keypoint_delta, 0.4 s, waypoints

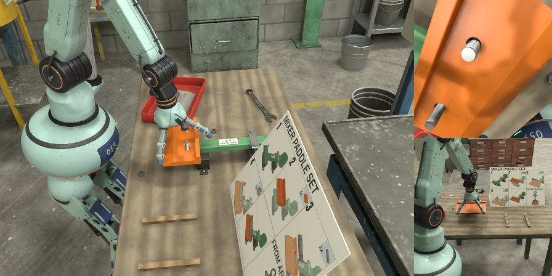R -128 703 868, 8 100 2, -99 8 -8, 142, tips 0 -105 132, 85 49 138, -84 49 138. Base. Camera 783, -3 62 78, 100 4 0

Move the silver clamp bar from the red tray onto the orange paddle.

R499453506487501499513499501t500532515i471483508m514491509 B500500500
